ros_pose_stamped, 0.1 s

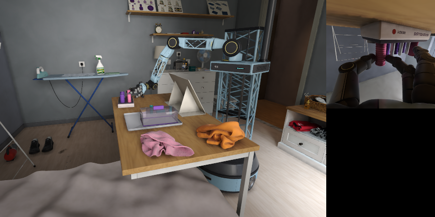R 637 -656 847, 99 5 -12, -5 100 0, 24, tips 0 -25 175, 30 95 177, 0 23 178, -30 94 176. Base. Camera 1487 837 1223, -61 -73 -30, -77 64 0
pose: {position: {x: 0.6373, y: -0.6560, z: 0.8473}, orientation: {x: -0.019, y: 0.750, z: 0.019, w: 0.661}}
gripper: {position: 0.0240}
thumb: {thumb_x: 0.0000, thumb_y: -0.0247, thumb_z: 0.1752}
index: {index_x: 0.0303, index_y: 0.0949, index_z: 0.1766}
middle: {middle_x: 0.0000, middle_y: 0.0226, middle_z: 0.1780}
ring: {ring_x: -0.0303, ring_y: 0.0944, ring_z: 0.1761}
base: {forward: 0.0000, left: 0.0000, turn_left: 0.000}

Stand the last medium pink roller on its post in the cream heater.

pose: {position: {x: 0.6367, y: -0.6565, z: 0.8466}, orientation: {x: -0.018, y: 0.750, z: 0.019, w: 0.661}}
gripper: {position: 0.0098}
thumb: {thumb_x: 0.0000, thumb_y: -0.0212, thumb_z: 0.1743}
index: {index_x: 0.0303, index_y: 0.0946, index_z: 0.1767}
middle: {middle_x: 0.0000, middle_y: 0.0171, middle_z: 0.1765}
ring: {ring_x: -0.0303, ring_y: 0.0948, ring_z: 0.1760}
